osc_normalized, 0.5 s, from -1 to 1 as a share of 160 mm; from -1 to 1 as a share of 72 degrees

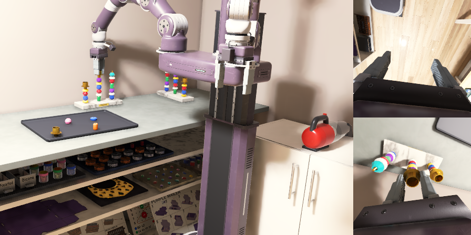R 103 -680 179, 0 1 -100, 90 44 0, 37. L 324 364 309, 0 0 -100, 0 100 0, 94. Base. Camera 1281 1111 534, -67 -69 -26, -72 69 5

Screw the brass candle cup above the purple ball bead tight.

[0.004, -0.001, 0.003, 0.000, -0.006, 0.756, 0.22, 0.000, 0.000, 0.000, 0.000, 0.000, 0.000, -1.00, 0.000, 0.000, 0.000]
